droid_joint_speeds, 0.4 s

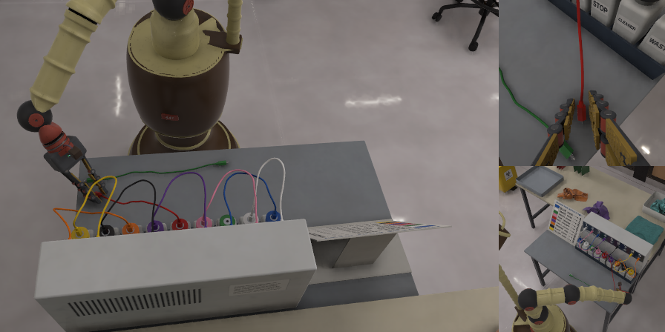R joints 27 -3 92 39 40 59 67, 604 -122 751, 25 49 -84, 89 -46 0, 24. Torso joints 89. Base. Camera 1243 291 1904, -57 1 -82, -10 99 8

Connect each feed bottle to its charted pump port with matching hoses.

[0.00, 0.00, 0.00, 0.00, 0.00, 0.00, 0.00, 1.00, 0.000, 0.000, 0.000, 0.000]
